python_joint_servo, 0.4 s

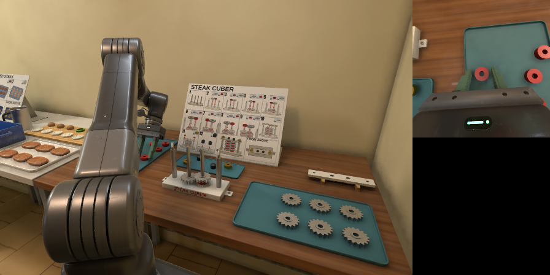R joints -31 68 43 17 99 29, 556 308 24, -57 0 -82, -1 100 0, 46. Torso joints 414. Base. Camera -153 -271 443, 85 37 -37, 40 -92 -1
arm.servo_j([-0.549, 1.188, 0.748, 0.305, 1.736, 0.507])
arm.gripper.move(0.046)
torso.move(0.414)
base.move(0.000, 0.000, 0.000)

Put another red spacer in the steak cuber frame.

arm.servo_j([-0.549, 1.176, 0.746, 0.305, 1.750, 0.510])
arm.gripper.move(0.020)
